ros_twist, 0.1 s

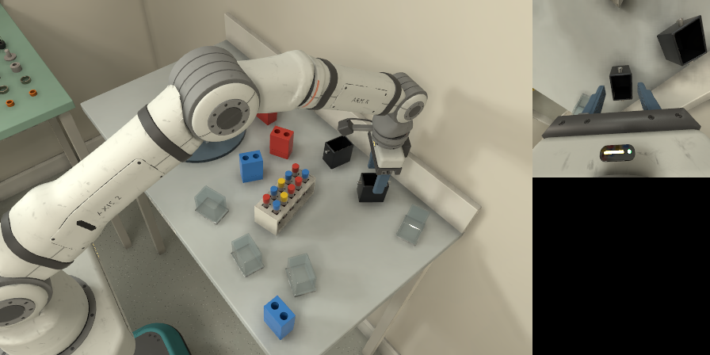R 749 -58 74, 1 0 -100, 52 86 1, 58. Base. Camera 230 -432 818, 33 52 -79, 85 -53 1

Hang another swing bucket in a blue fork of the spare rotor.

twist: {linear: {x: -0.002, y: 0.010, z: -0.062}, angular: {x: 0.00, y: 0.00, z: 0.00}}
gripper: {position: 0.058}
cmd_vel: {linear: {x: 0.000, y: 0.000}, angular: {z: 0.00}}
